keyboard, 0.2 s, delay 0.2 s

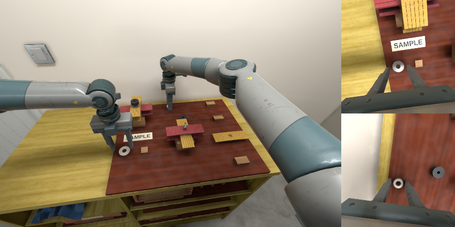R -6 532 653, 0 100 0, 13 0 -99, 48. L -199 491 335, 0 100 0, 99 0 13, 62. Base. Camera 558, 0 67 74, 100 0 0

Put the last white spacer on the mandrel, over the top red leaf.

R> r2 x19
